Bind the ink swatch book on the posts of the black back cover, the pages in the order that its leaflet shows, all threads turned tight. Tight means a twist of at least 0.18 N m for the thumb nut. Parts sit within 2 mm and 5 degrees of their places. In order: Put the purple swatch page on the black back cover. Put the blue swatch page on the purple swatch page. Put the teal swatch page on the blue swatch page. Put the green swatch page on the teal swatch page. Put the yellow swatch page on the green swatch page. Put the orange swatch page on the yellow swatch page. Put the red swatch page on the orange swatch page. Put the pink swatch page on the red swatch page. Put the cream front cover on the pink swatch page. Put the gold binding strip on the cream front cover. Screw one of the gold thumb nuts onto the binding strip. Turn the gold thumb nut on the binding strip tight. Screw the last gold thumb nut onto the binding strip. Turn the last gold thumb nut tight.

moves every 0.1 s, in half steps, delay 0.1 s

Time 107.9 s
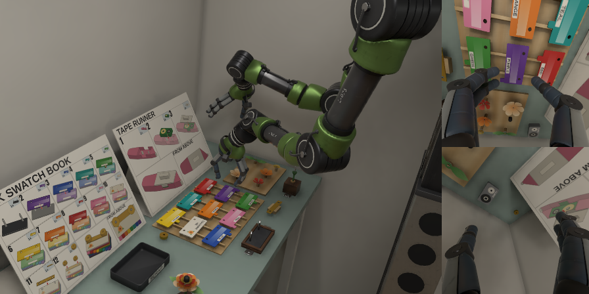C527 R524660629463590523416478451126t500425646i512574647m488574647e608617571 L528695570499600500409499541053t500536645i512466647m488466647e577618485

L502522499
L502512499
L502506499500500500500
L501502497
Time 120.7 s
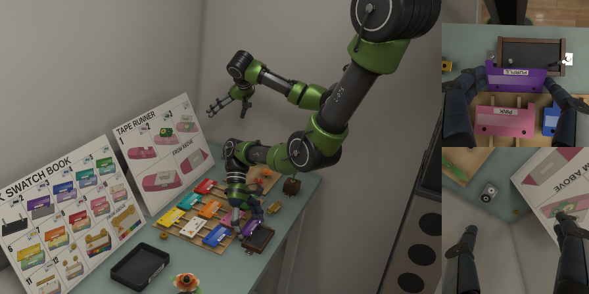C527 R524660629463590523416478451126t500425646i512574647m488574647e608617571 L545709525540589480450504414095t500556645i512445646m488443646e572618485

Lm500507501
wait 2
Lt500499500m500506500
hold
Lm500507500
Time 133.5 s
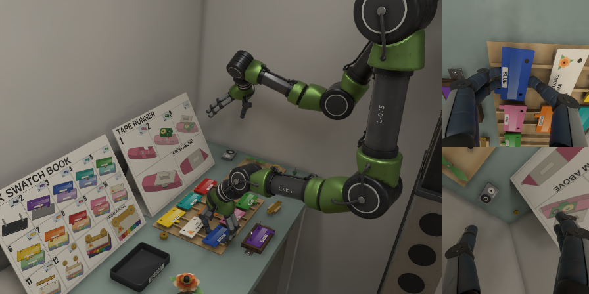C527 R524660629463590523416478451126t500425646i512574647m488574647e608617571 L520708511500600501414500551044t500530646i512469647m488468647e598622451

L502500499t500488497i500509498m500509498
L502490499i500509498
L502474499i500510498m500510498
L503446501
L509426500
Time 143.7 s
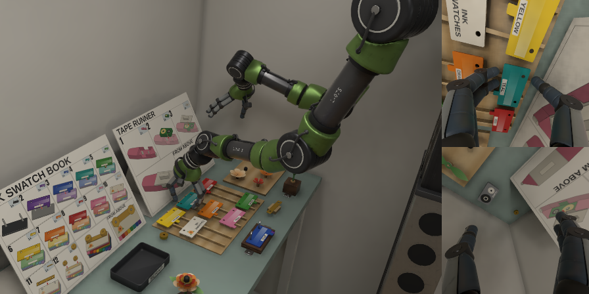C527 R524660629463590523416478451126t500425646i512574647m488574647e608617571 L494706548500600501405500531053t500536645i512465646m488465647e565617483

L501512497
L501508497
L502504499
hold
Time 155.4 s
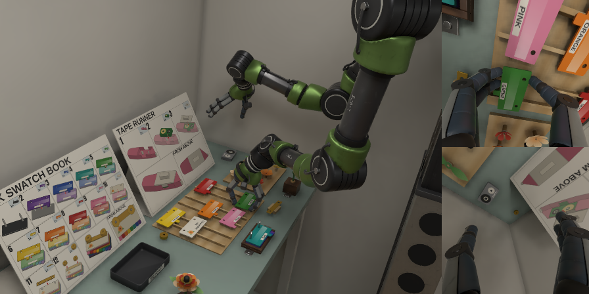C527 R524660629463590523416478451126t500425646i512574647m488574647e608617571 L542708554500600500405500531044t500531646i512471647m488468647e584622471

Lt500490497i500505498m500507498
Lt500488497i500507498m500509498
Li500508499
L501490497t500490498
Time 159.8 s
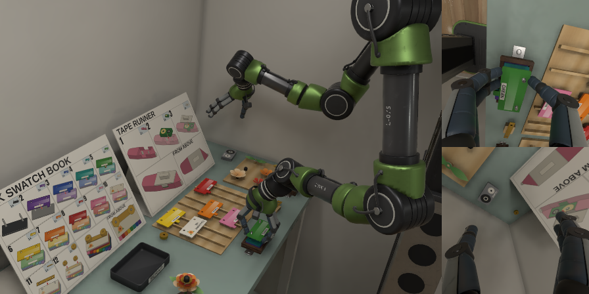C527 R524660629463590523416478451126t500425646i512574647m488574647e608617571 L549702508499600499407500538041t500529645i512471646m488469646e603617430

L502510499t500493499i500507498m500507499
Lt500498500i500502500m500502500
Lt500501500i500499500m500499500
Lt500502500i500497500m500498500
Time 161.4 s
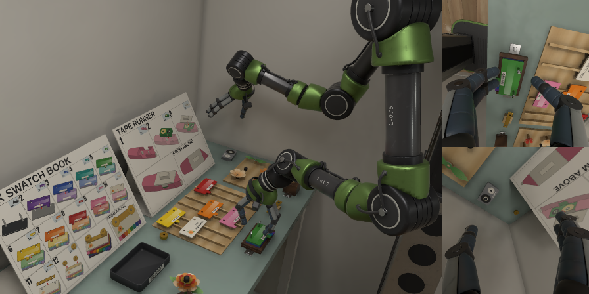C527 R524660629463590523416478451126t500425646i512574647m488574647e608617571 L546693509497600502407497538053t500535645i512465646m488465646e605616428

L409484537524496523500
L394490543522496522500
L383494545518496520500
L378496548510496513500
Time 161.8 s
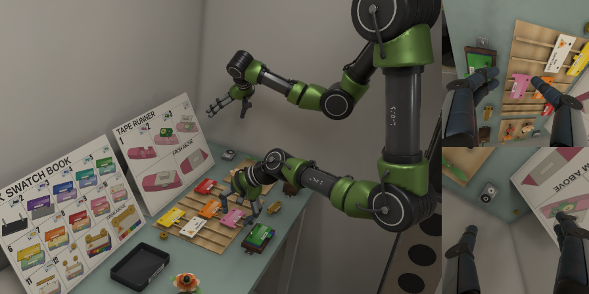C527 R524660629463590523416478451126t500425646i512574647m488574647e607617571 L531691515486598514408482534053t500535645i512465646m488465646e607617434

L374498550504494507500
L375498552497494499500
L377500551491494491500
L380502549484496484500
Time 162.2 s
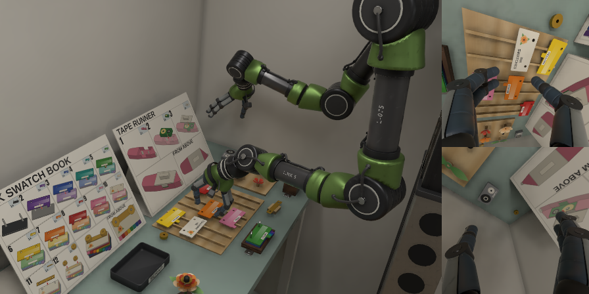C527 R524660629463590523416478451126t500425646i512574647m488574647e608617571 L510691523482597516408478531053t500535645i512465646m488465646e598622448

L388504546480496477500
L405508539479498475500
L426514532481498478500
L453530519487500485500
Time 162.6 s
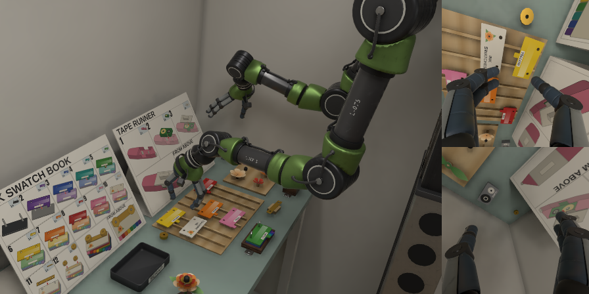C527 R524660629463590523416479451126t500425646i512574647m488574647e608617571 L491692531495600505405494531053t500535645i512465646m488465646e579622466

L476544511
L492544502
L500532500
L502518499
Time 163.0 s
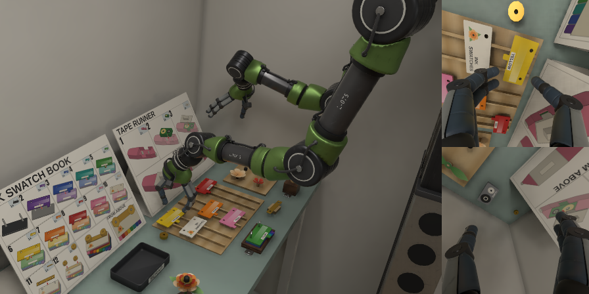C527 R524660629463590523416478451126t500425646i512574647m488574647e608617571 L487699533500600500405500531053t500535645i512465646m488465646e569620474

L502510499
hold
hold
hold
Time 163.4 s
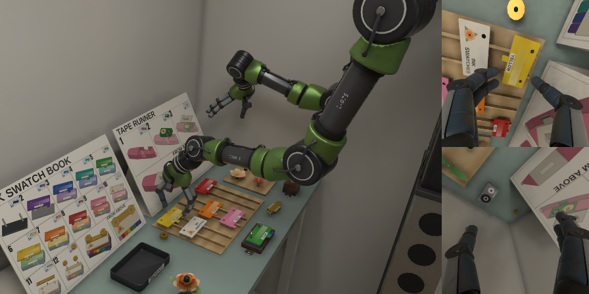C527 R524660629463590523416478451126t500425646i512574647m488574647e608617571 L487701533500600500405500531053t500535645i512465646m488465646e568619475

hold
L502502499500498500500
L499506498
L497510499498498501500
L497512499
L500512500
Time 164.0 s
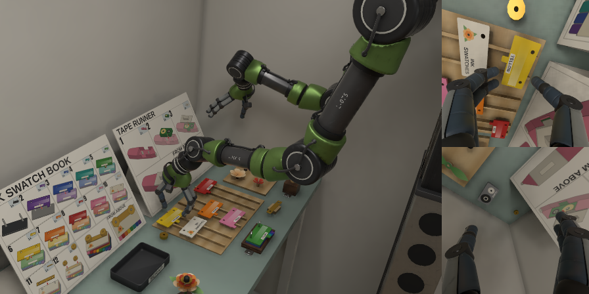C527 R524660629463590523416478451126t500425646i512574647m488574647e608617571 L487702532500600500405500530053t500535645i512465646m488465646e568619475

L502512499
L502512499
L502514499
L502514499
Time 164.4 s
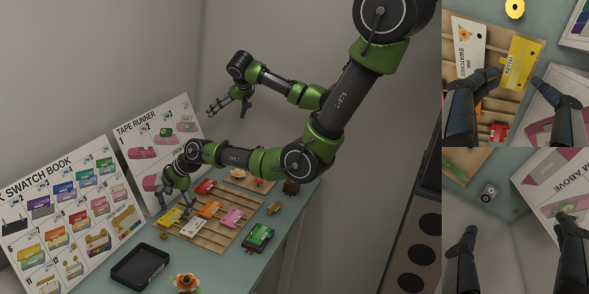C527 R524660629463590523416478451126t500425646i512574647m488574647e608617571 L486704533500600500405500530053t500535645i512465646m488465646e567619476

L502514499
L502514499
L502510499
L502506499
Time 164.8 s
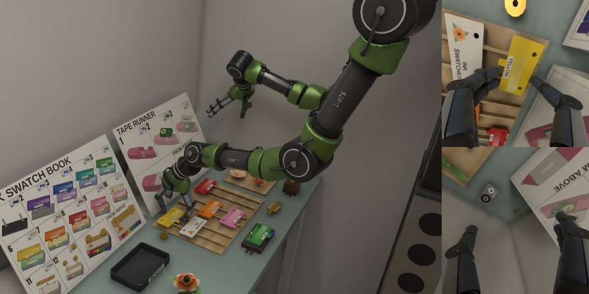C527 R524660629463590523416478451126t500425646i512574647m488574647e608617571 L486707533500600500405500530053t500535645i512465646m488465646e566618477

hold
hold
Lt500496500i500504500m500504500
Lt500495500i500505500m500505500
hold
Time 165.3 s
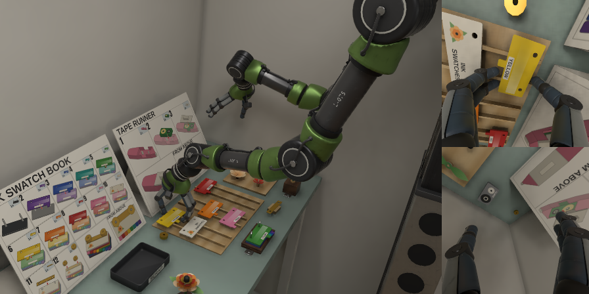C527 R524660629463590523416478451126t500425646i512574647m488574647e608617571 L486708533500600500405500530052t500535645i512466646m488465646e565618477

L499500498t500495500i500505500m500505500
Lt500500501i500505500m500501500
Lt500501500i500505500
Lt500498500i500501500
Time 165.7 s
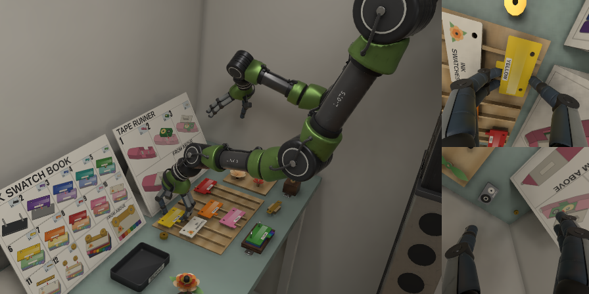C527 R524660629463590523416478451126t500425646i512574647m488574647e608617571 L486708533500600500405500530044t500531646i512471647m488468647e565618477

Lt500493498i500503499m500505499
Lt500488497i500506498m500508498
Lt500488497i500508498m500509498
L502498499
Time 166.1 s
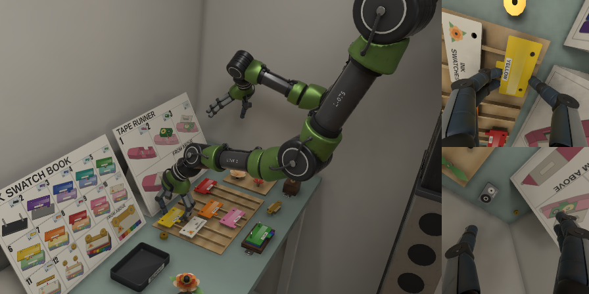C527 R524660629463590523416478451126t500425646i512574647m488574647e608617571 L486708533500600500405500530042t500529645i512471646m488468646e565618477

L502486499m500509499
L503468498502500503500
L510438497506500506500
L525418491509500509500
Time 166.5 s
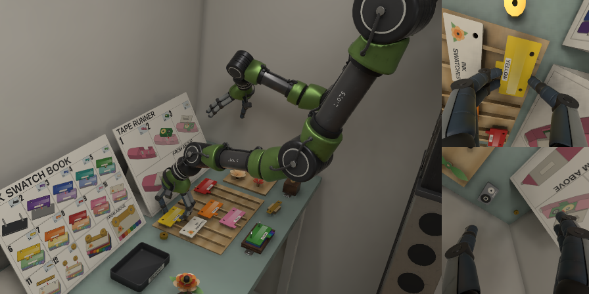C527 R524660629463590523416478451126t500425646i512574647m488574647e608617571 L486706533499600500405500530042t500529645i512471646m488469646e566619477

L551416485516500516500
L580432478519500522500
L606456473523500524500
L620476469523500524500
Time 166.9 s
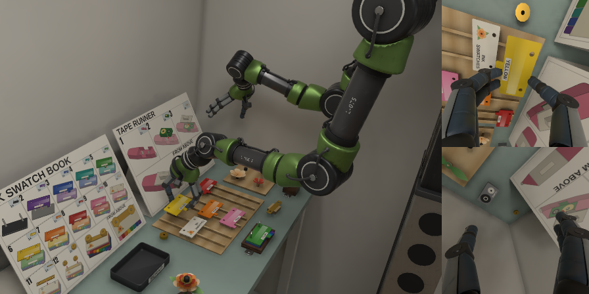C527 R524660629463590523416478451126t500425646i512574647m488574647e608617571 L492694531491599507405490530042t500529645i512471646m488469647e579622467

L631490468519500517500
L635496468515500510500
L638498468507500501500
L637502467502500495500
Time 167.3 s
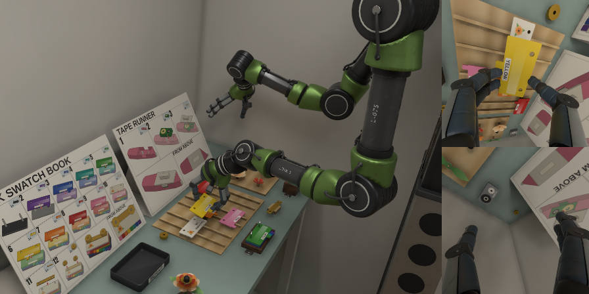C527 R524660629463590523416478451126t500425646i512574647m488574647e608617571 L513690527480596518407476528042t500529645i512471646m488469647e597622449

L634502469493500488500
L629506469488500482500
L621506474480500477500
L611510477475502475500
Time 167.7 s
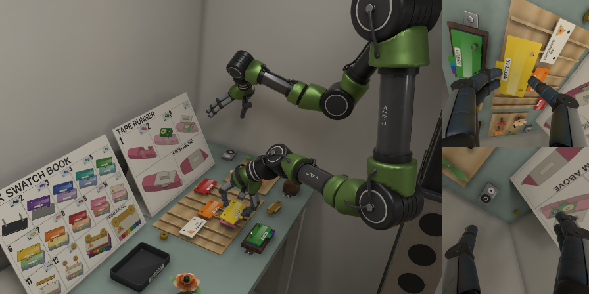C527 R524660629463590523416478451126t500425646i512574647m488574647e608617571 L535690522485598516406481528042t500529645i512471646m488469647e601619435

L590516481476502477500
L568524487479502482500
L541532491486500487500
L522534494
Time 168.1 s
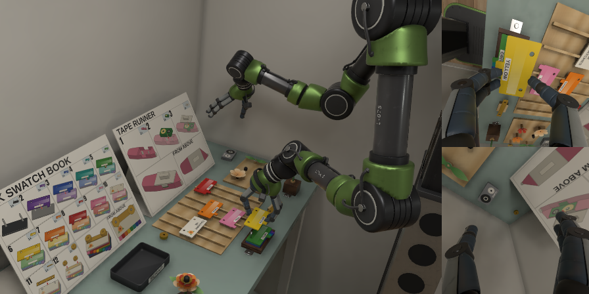C527 R524660629463590523416479451126t500425646i512574647m488574647e607617571 L550692518496600505405494530042t500529645i512471646m488469647e597618431

L510524497
hold
hold
hold
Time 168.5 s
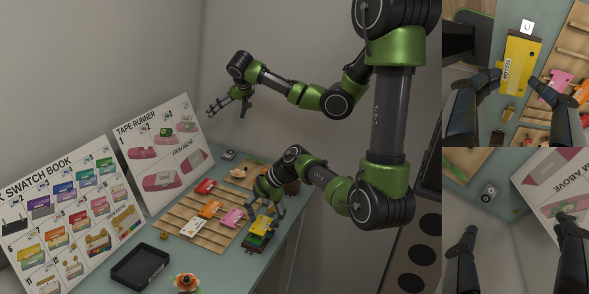C527 R524660629463590523416478451126t500425646i512574647m488574647e608617571 L554697518500600500405500530042t500529645i512471646m488469647e596619433

hold
hold
L501500502
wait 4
L501500497500506500500
L500500496500510500500
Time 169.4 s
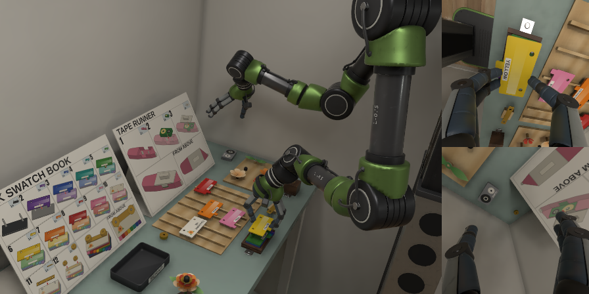C527 R524660629463590523416478451126t500425646i512574647m488574647e608617571 L554698518500600500405500530042t500529645i512471646m488469647e596619433

L500502496
L501504497500506500500
L502506499
L502508499
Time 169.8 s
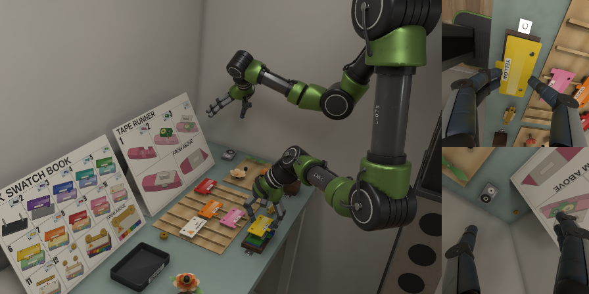C527 R524660629463590523416478451126t500425646i512574647m488574647e608617571 L553698518500600500406500534042t500529645i512471646m488469647e596619433

L502510499
L502510499
L502510499
hold
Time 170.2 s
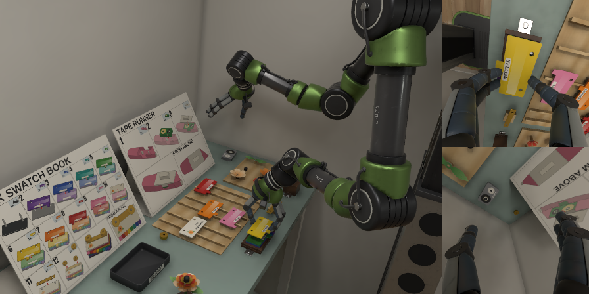C527 R524660629463590523416478451126t500425646i512574647m488574647e608617571 L554700517500600500406500534042t500529645i512471646m488469647e596619433

L502504499
hold
hold
hold
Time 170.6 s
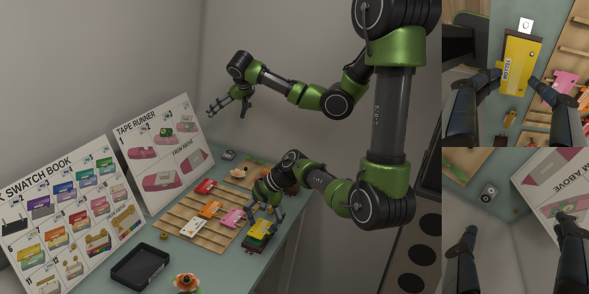C527 R524660629463590523416478451126t500425646i512574647m488574647e608617571 L554701517500600500406500534042t500529645i512471646m488469647e596619433

L502504499
L502510499
L502512499
L502510499t500493499i500506499m500507499
Lt500498500i500502500m500502500
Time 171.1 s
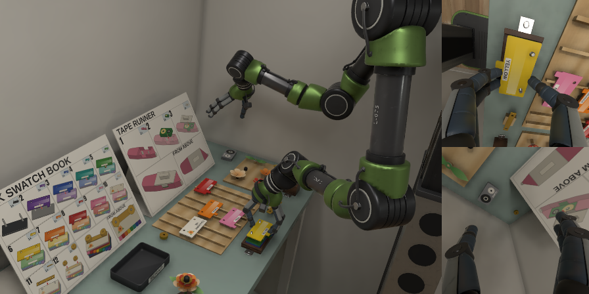C527 R524660629463590523416478451126t500425646i512574647m488574647e608617571 L554702517500600500406500534042t500529645i512471646m488469647e596619434

Lt500501500i500499500m500499500
Lt500502500i500498500m500498500
Lt500503500i500497500m500497500
Lt500503500i500496500m500497500
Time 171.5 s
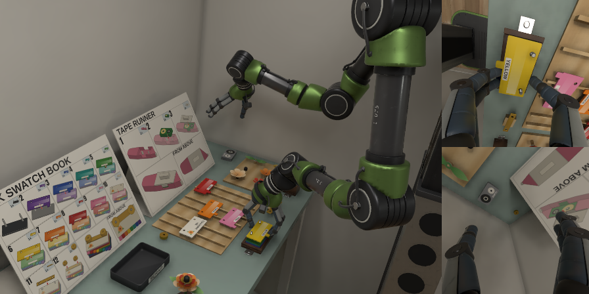C527 R524660629463590523416478451126t500425646i512574647m488574647e608617571 L554703517500600500406500534046t500531645i512470647m488467647e596619434

Lt500503500
Lt500503500i500497500m500499500
L502496499m500501500
L502486499m500501500
L500472500
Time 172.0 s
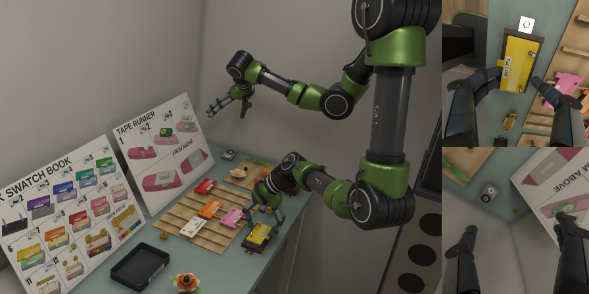C527 R524660629463590523416478451126t500425646i512574647m488574647e608617571 L554703517500600500406500534052t500535645i512466646m488465647e596619434

L497454502
L491444508501500502500
L473452522507498505500
L455470539511498508500
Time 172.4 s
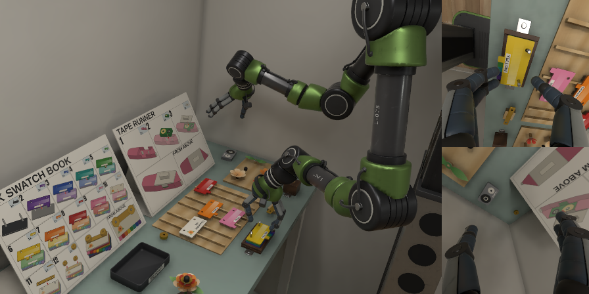C527 R524660629463590523416478451126t500425646i512574647m488574647e608617571 L553696518500600500406500535053t500535645i512466646m488465647e597619433

L430484560512496509500
L415492573512496509500
L404496582
L400498583504496503500
